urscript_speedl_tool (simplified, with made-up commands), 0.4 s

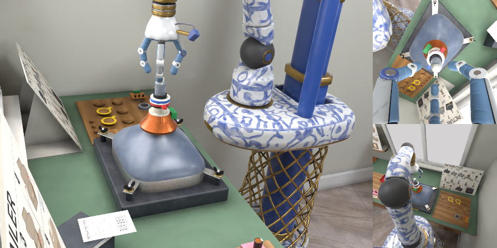R -37 398 1067, 0 100 -1, -87 0 -50, 61, tips 0 -38 147, 33 20 147, -33 19 147. Base. Camera 711, 4 46 89, 100 -8 0

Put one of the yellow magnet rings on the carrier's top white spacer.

speedl(in_tool([-0.138, 0.010, -0.016, 0.00, 0.00, 0.14]), a=5)
rq_move(145)
set_thumb([0.000, 0.000, 0.000])
set_index([0.000, 0.000, 0.000])
set_middle([0.000, 0.000, 0.000])
set_base([0.000, 0.000, 0.000])
